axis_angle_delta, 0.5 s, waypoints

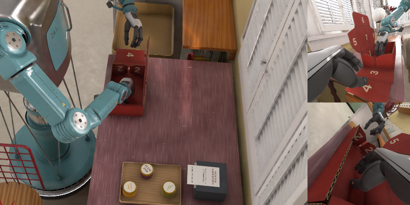R 382 -1 790, 18 8 -98, 11 99 10, 27, tips 15 26 124, 21 69 125, 4 68 125. L 353 255 837, -9 -65 -75, -72 57 -40, 28, tips 15 -25 125, 21 -67 126, 4 -68 126. Base. Camera 513 -1057 2224, -1 59 -81, 99 11 6

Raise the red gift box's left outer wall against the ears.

right position: -0.5 -0.5 -1.2; rotation: -0.21 0.93 -0.29 0.7; gripper: 4.2; thumb: 1.1 -1.5 0.2; index: 0.0 0.0 0.0; middle: 0.0 -0.1 0.0
left position: -0.3 3.7 -3.4; rotation: 0.21 -0.88 -0.44 37.2; gripper: 2.3; thumb: 0.0 -0.2 -0.1; index: 0.0 0.1 0.0; middle: 0.0 0.2 -0.1
base: 0.0 0.0 0.0
